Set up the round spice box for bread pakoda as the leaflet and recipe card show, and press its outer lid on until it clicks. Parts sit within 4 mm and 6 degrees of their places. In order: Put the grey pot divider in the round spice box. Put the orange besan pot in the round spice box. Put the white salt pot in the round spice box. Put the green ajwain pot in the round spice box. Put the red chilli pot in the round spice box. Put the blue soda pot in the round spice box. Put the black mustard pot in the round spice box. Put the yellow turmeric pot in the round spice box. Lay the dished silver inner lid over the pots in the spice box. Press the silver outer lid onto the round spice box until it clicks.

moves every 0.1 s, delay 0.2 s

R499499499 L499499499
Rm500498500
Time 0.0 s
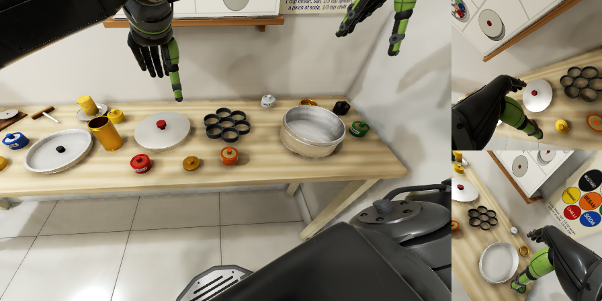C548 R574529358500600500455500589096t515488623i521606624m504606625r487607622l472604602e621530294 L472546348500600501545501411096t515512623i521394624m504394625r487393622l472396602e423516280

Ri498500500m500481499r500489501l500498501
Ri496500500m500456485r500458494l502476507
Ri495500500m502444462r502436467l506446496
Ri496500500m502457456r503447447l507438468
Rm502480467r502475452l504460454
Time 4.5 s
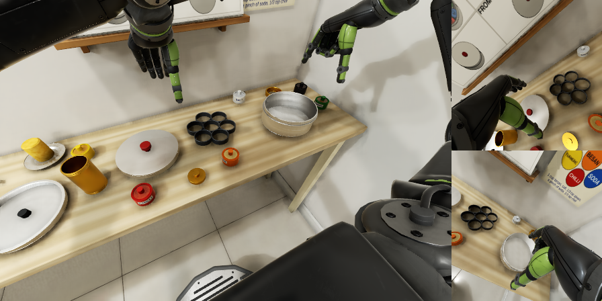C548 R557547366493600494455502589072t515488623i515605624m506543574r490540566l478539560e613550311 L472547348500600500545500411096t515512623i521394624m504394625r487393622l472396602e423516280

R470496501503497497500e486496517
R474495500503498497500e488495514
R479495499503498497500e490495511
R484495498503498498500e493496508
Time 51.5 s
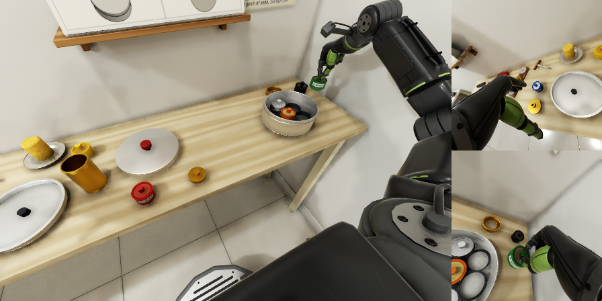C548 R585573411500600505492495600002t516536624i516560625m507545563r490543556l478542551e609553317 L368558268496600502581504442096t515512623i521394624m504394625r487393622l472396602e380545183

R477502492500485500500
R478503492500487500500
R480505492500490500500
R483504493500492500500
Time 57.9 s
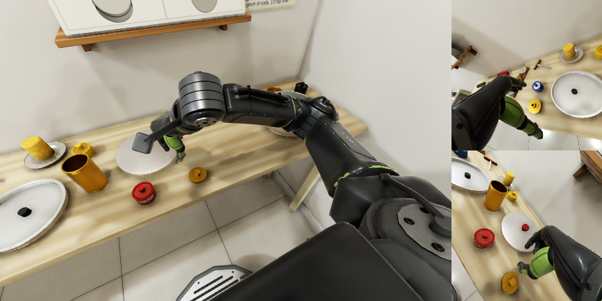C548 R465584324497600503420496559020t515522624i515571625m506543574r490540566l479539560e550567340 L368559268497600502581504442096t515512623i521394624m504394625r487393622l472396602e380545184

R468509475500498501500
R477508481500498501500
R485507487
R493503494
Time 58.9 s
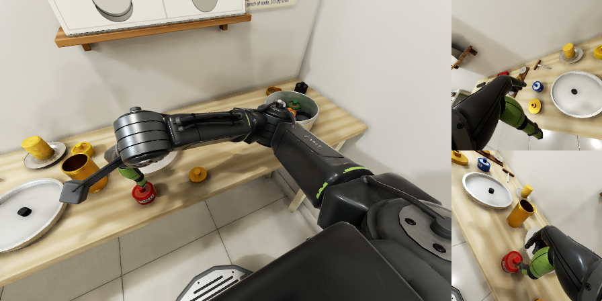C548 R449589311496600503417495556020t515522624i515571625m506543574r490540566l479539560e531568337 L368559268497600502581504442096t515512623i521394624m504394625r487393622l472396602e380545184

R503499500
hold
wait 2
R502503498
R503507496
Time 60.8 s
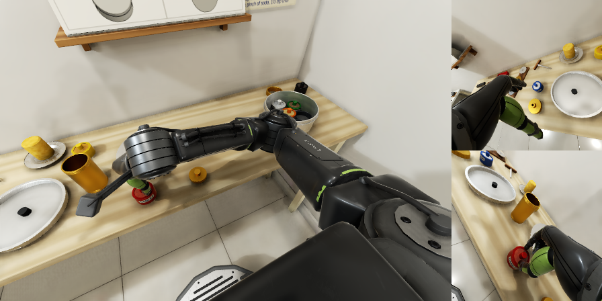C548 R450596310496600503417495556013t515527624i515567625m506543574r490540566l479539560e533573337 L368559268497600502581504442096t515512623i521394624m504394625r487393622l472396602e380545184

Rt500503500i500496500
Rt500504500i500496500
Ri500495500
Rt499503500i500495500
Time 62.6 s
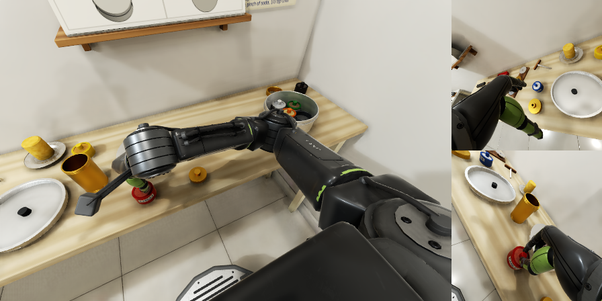C548 R450595310496600503417495556002t515534624i516558625m506544567r491540559l479540553e533572337 L368559268497600502581504442096t515512623i521394624m504394625r487393622l472396602e380545184

R526464520500508500500e519470511
R534466526500510500500e531464512
R540472530500513500500m500501499r500502499l500501499e541464510
R543477531499514500500e544471505
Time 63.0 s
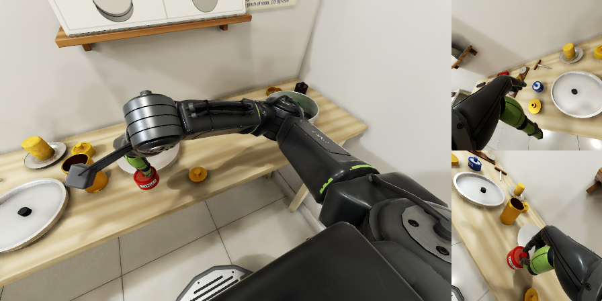C548 R458580317496600503423495563002t515534624i516558625m506544564r490541557l478541551e541559341 L368559268497600502581504442096t515512623i521394624m504394625r487393622l472396602e380545184

R544482532500515500500e547474501
R545486532500516500500e547480498
R547490532500517499500
R548493531500518499500
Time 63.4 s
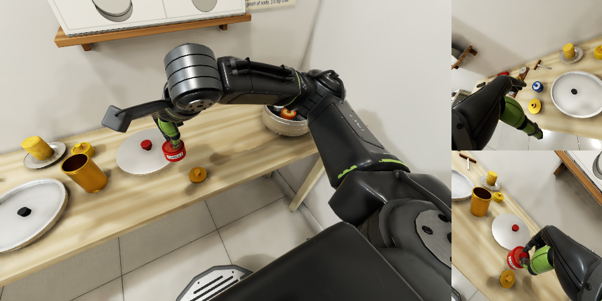C548 R474572329497600503436495576003t515534624i516558625m506545563r490542556l478542551e556550343 L368559268497600502581504442096t515512623i521394624m504394625r487393622l472396602e380545184

R548496530500518500500
R549497530500518500500
R550499529500519500500
R550500528500519499500
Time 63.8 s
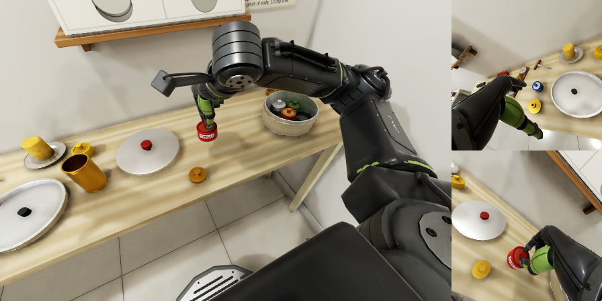C548 R493569343498600504458495590003t515534624i516558625m506545563r490542556l478542551e574548339 L368559268497600502581504442096t515512623i521394624m504394625r487393622l472396602e380545183

R551501527500518499500e536498481
R551501526500518500500e536497478
R552501524501518500500
R552502523501517499500
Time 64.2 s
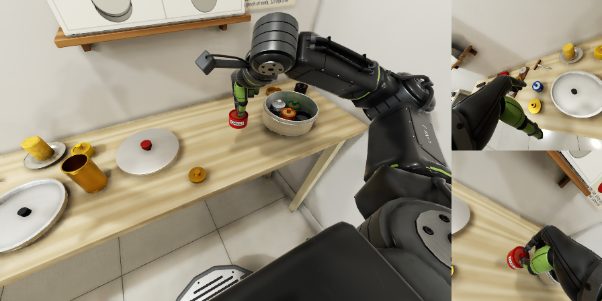C548 R517569357499600504487496599003t515534624i516558625m506545563r490542556l478542551e595548329 L368559268497600502581504442096t515512623i521394624m504394625r487393622l472396602e380545183

R552502522500516499500
R552503522500515500500
R553503521500514500500
R552504520500512500500
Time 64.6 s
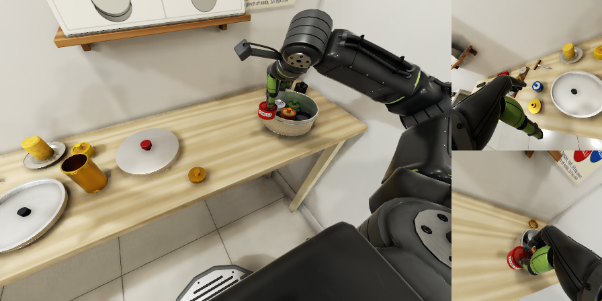C548 R539570367501600504512496599003t515534624i516558625m506545563r490542556l478542551e607548319 L368559268497600503581504442096t515512623i521394624m504394625r487393622l472396602e380545184

R547505519501509500500
R540507516501507499500
R530507512500505499500
R520506509500503500500t502514496
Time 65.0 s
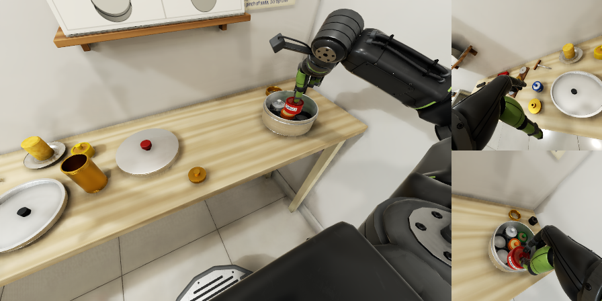C548 R560573376501600504528496596003t515534624i516558625m506545563r490542556l478542551e615548310 L368559268496600503581504442096t515512623i521394624m504394625r487393622l472396602e380545184

R510503505
hold
hold
hold
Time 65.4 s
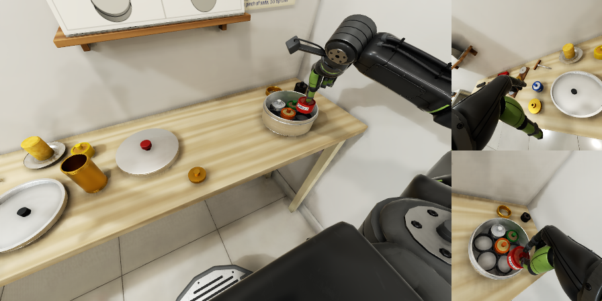C548 R567575379501600504531496595003t516534624i516558625m506545563r490542556l478542551e617547307 L368559268496600502581504442096t515512623i521394624m504394625r487393622l472396602e380545184

hold
R499499500
R498499500
R498499500
hold
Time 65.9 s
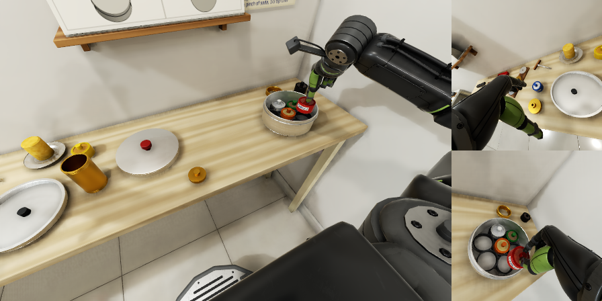C548 R567575379501600504531496595003t516534624i516558625m506545563r490542556l478542551e617547307 L368559268496600502581504442096t515512623i521394624m504394625r487393622l472396602e380545184

hold
R500504499
R500509498
R500515499
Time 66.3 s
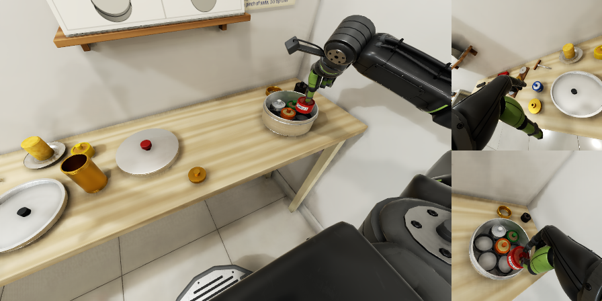C548 R566576379501600504531496595003t516534624i516558625m506545563r490542556l478542551e617547307 L368559268496600502581504442096t515512623i521394624m504394625r487393622l472396602e380545184

R500520500
R500523500501501500500
R500522500
R500517499500500500500
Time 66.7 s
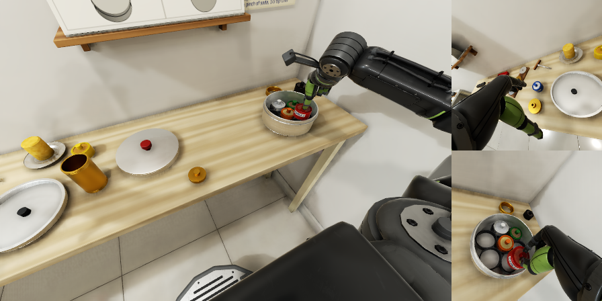C548 R566584379501600505532495595003t516534624i516558625m506545563r490542556l478542551e618548306 L368559268496600502581504442096t515512623i521394624m504394625r487393622l472396602e380545184

R500512499
R500510500
R500509500
R500508500
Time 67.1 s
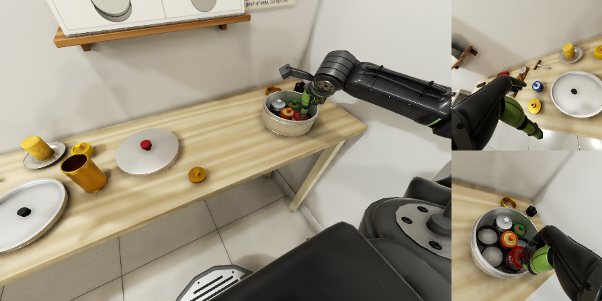C548 R566590379501600505532495595003t516534624i516558625m506545563r490542556l478542551e618548305 L368559268496600502581504442096t515512623i521394624m504394625r487393622l472396602e380545184

R500508500
R500508500
R500506500t502510497i502490497
R500503500t501504499i501497499
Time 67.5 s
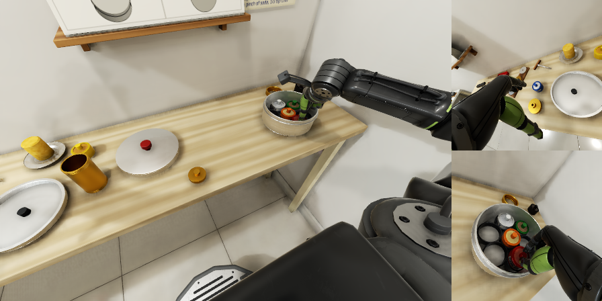C548 R566595379501600505532495595003t516534624i516558625m506545563r490542556l478542551e619548305 L368559268496600502581504442096t515512623i521394624m504394625r487393622l472396602e380545184

Rt500499500i500501500
Rt499497500i499503500
Rt500497500i499503500
hold
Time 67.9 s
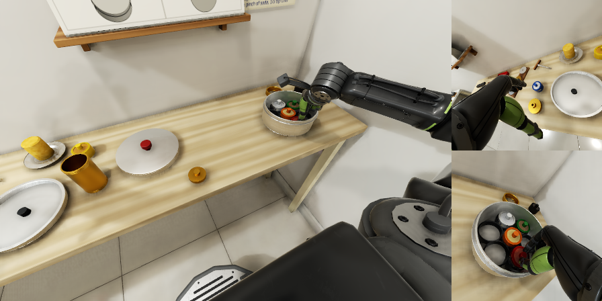C548 R566595379501600505532495595005t516532624i516560626m506545563r490542556l478542551e619548305 L368559268496600503581504442096t515512623i521394624m504394625r487393622l472396602e380545184

Rt500499500i500503500m500500502r500499501l500499501
Rm500501504r500497503
Rm500499507r500498506l500499504
Rm500499504l500499503
Rm500497505l501499506
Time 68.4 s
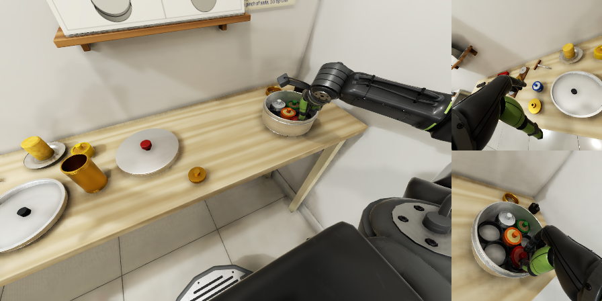C548 R567595379501600505532495595009t516530624i515563625m506545565r490541557l478541551e619548305 L368559268496600502581504442096t515512623i521394624m504394625r487393622l472396602e380545184

Rt499500500m500499504r500500502
Rr500500502l501499504
R499498500r500500502l500500502
R499491500m500501502r500500502
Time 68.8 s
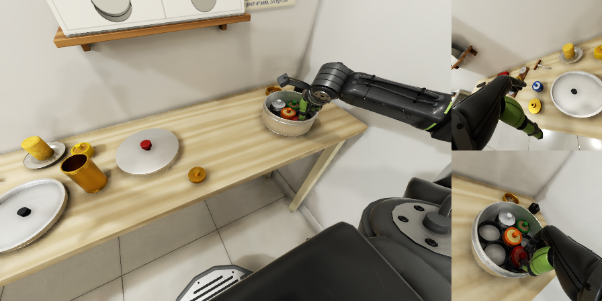C548 R567595379501600505532495595008t515530624i516564626m507543572r490540563l479540558e619548305 L368559268496600502581504442096t515512623i521394624m504394625r487393622l472396602e380545184

R500482500t500494500i499506500r500500502l500500501
R500471499t500492500i499507500r500500502
R497463498t500493500
R483462495500497500500i500503500
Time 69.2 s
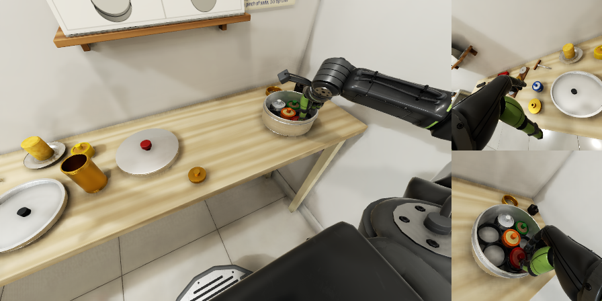C548 R566590379501600505532495595013t515527624i515567626m507544574r490540565l478539559e618548305 L368559268496600502581504442096t515512623i521394624m504394625r487393622l472396602e380545184

R469466491500495500500
R458475487500493499500
R452484485499492499500e478502529
R449490484499491500500e475500529
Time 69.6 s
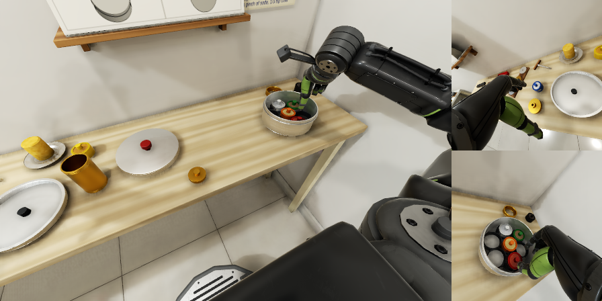C548 R560577377501600505528495596020t515522624i515571626m507544574r490540566l479539559e615548310 L368558268496600502581504442096t515512623i521394624m504394625r487393622l472396602e379545184

R448493484500490500500
R449495484500488500500
R449496484499488500500
R449497484499487500500
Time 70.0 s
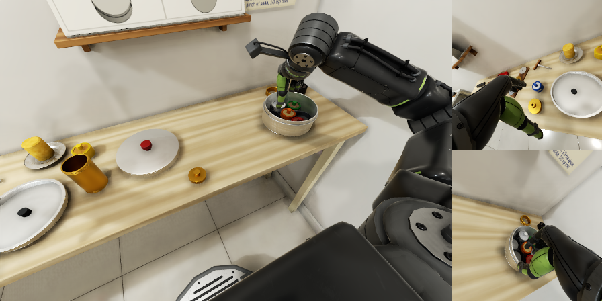C548 R539572369501600505515495599020t515522624i515571626m507544574r490540566l479539559e604550322 L368559268496600502581504442096t515512623i521394624m504394625r487393622l472396602e380545183

R449498484500487500500e464499523
R449499484500487501500e464498520
R449500483500486501500e466491517
R449500483500486501500e465490515
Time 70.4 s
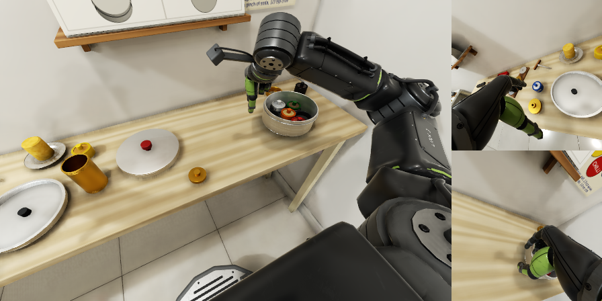C548 R514570361501600505494495600020t515522624i515571626m507544574r490540566l479539559e586550335 L368559268496600502581504442096t515512623i521394624m504394625r487393622l472396602e380544184

R450501483500486500500e462496515
R450501484499486500500e460498511
R450501484499486501500
R450500484500487501500
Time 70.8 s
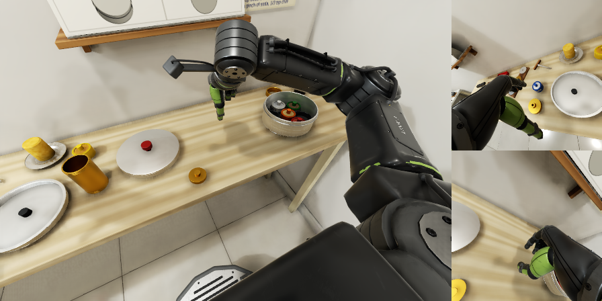C548 R492571354500600505474496596020t515522624i515571626m507544574r490540566l479539559e569547341 L368559268497600502581504442096t515512623i521394624m504394625r487393622l472396602e380545183

R450500483500488501500
R450499483500488501500
R450499483500489501500
R450499484500490500500e457494497
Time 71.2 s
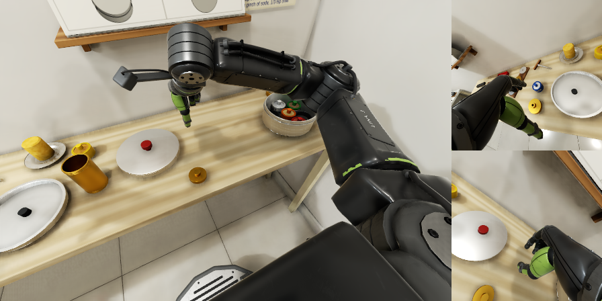C548 R473572348499600504458496591020t515522624i515571626m507544574r490540566l479539559e555547343 L368559268497600502581504442096t515512623i521394624m504394625r487393622l472396602e380545183

R451498484501491501500
R456497485501493501500
R462497487500495501500
R472497490500497501500
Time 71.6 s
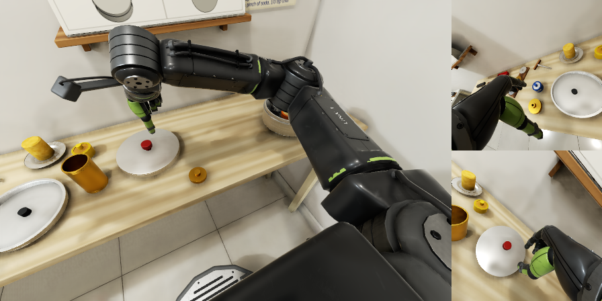C548 R451571340498600504445496583020t515522624i515571626m507544574r490540566l479539559e537545341 L368559268497600502581504442096t515512623i521394624m504394625r487393622l472396602e380545184

R481498493500498501500
R492498497
hold
hold
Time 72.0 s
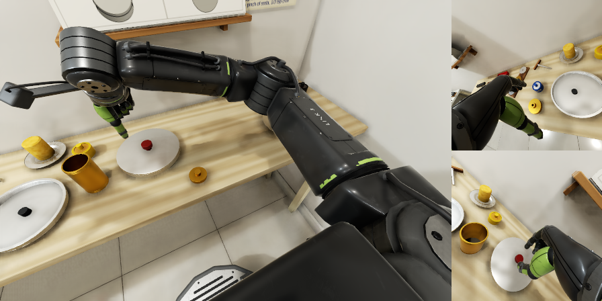C548 R437571336498600503440496580020t515522624i515571626m507544574r490540566l479539559e524544338 L368559268497600502581504442096t515512623i521394624m504394625r487393622l472396602e380545184

R501499499
hold
B502506503
B505515508
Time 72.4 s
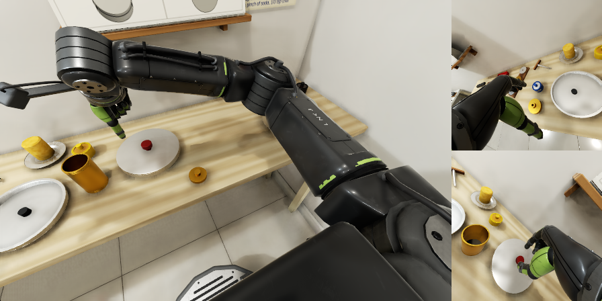C548 R437571335497600503440496580020t515522624i515571626m507544574r490540566l479539559e524544338 L368559268497600502581504442096t515512623i521394624m504394625r487393622l472396602e380545184

B509526513
R497500499 B512536517
B515545521
B517552525
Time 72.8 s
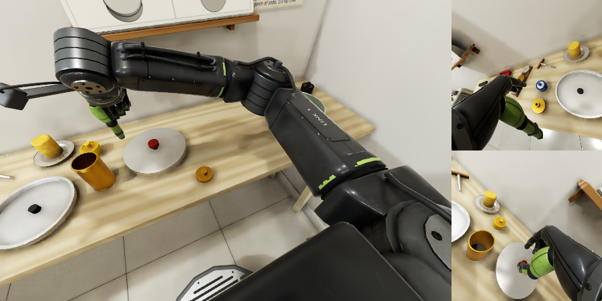C548 R436571335497600503440496580020t515522624i515571626m507544574r490540566l479539559e519544337 L368558268496600502581505442096t515512623i521394624m504394625r487393622l472396602e377545182

B518555527
B518557528
B517556527
B517553526
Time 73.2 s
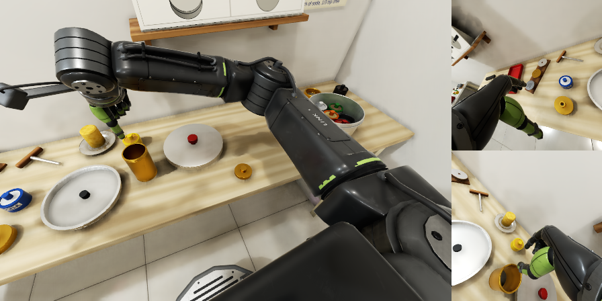C548 R437571335498600503440496580020t515522624i515571626m507544574r490540566l479539559e520544337 L368559268497600502581504442096t515512623i521394624m504394625r487393622l472396602e378545182

B515547523
B513540519
B510531515
B507520510
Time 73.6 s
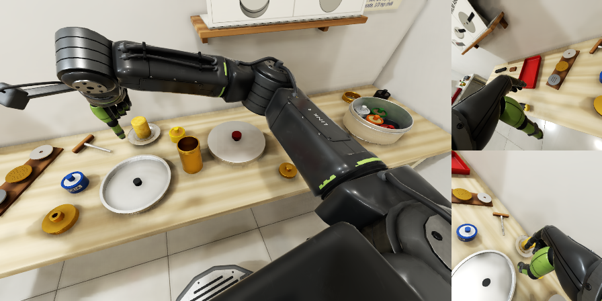C548 R437571336498600503440496580020t515522624i515571626m507544574r490540566l479539559e525544338 L368559268497600503581504442096t515512623i521394624m504394625r487393622l472396602e381545184

B503509505
hold
hold
hold
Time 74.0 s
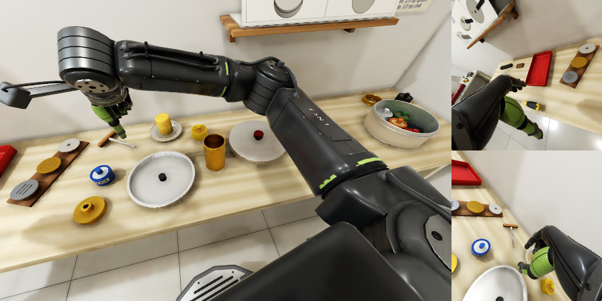C548 R438571336498600503440496580020t515522624i515571626m507544574r490540566l479539559e526544338 L369559268497600503581504442096t515512623i521394624m504394625r487393622l472396602e381544184

hold
hold
hold
hold
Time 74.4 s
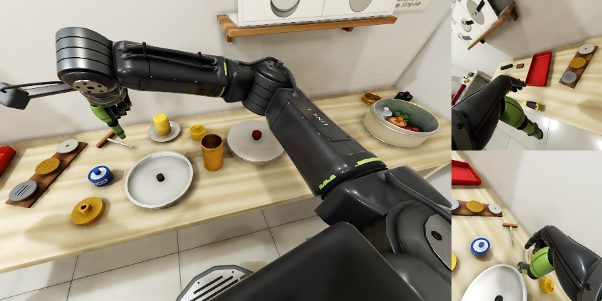C548 R437571336497600503440496580020t515522624i515571626m507544574r490540566l479539559e524544338 L368559268496600502581504442096t515512623i521394624m504394625r487393622l472396602e380545184

hold
hold
R495504496500499500500
R488510493500497500500
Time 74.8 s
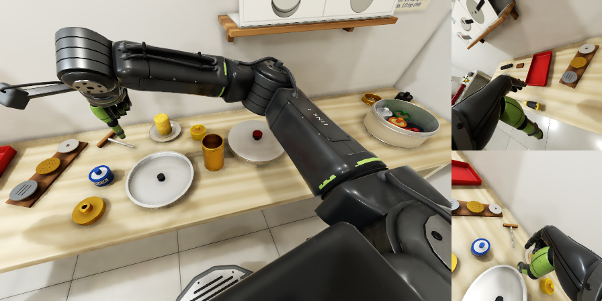C548 R437571336497600503440496580020t515522624i515571626m507544574r490540566l479539559e524544338 L368559268497600502581504442096t515512623i521394624m504394625r487393622l472396602e380545184

R481516490500494500500
R477520487500491500500
R474523485500489500500
R473522485500488501500
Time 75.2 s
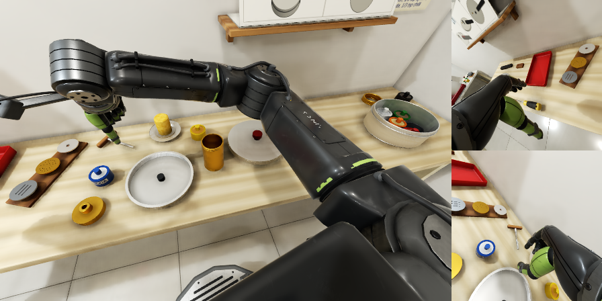C548 R431576332498600503435496576020t515522624i515571626m507544574r490540566l479539559e519548336 L368559268497600502581504442096t515512623i521394624m504394625r487393622l472396602e380545184

R475521486500489501500
R479518488501492501500
R484514491501495501500e490501494
R490509494500497501500e493497496
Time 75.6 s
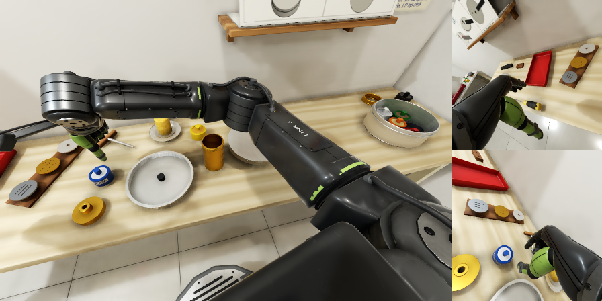C548 R421585327497600502425496565020t515522624i515571626m507544574r490540566l479539559e513552333 L368559268497600502581504442096t515512623i521394624m504394625r487393622l472396602e380545184

R496503497e496496498
Re498498499
hold
hold
